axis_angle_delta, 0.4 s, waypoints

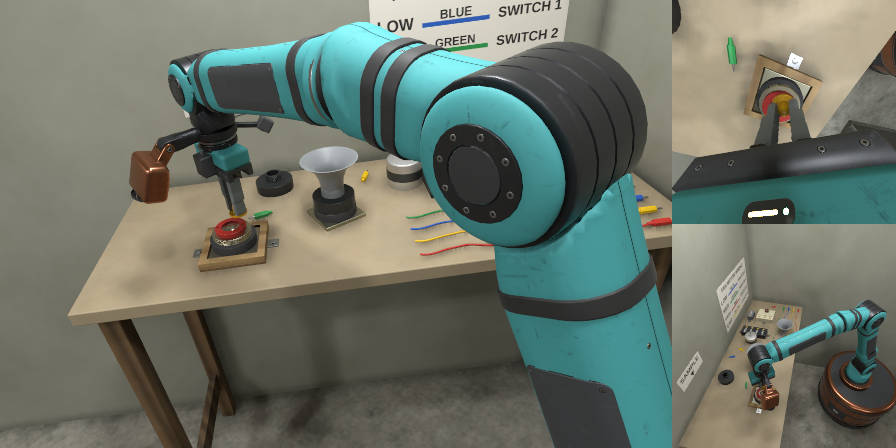R 777 339 94, 0 0 -100, -91 -42 0, 16. Camera 9 295 514, 83 -14 -55, -24 -96 -11

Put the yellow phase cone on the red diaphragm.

position: 0.4 2.2 -2.0; rotation: 0.28 0.07 0.96 1.6; gripper: 0.0
